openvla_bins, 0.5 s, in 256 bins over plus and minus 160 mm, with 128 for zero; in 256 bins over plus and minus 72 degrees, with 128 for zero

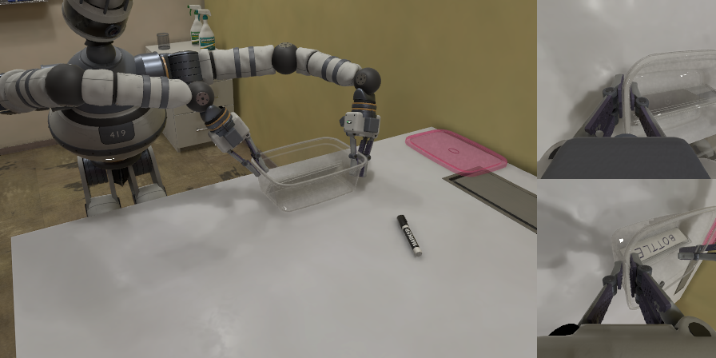R -27 -29 1111, 56 68 47, 76 -64 2, 10. L 232 -24 1168, -10 99 9, -87 -5 -49, 8. Camera 625, 0 -86 -51

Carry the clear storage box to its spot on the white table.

127 128 128 128 128 129 107 128 128 128 128 128 128 107
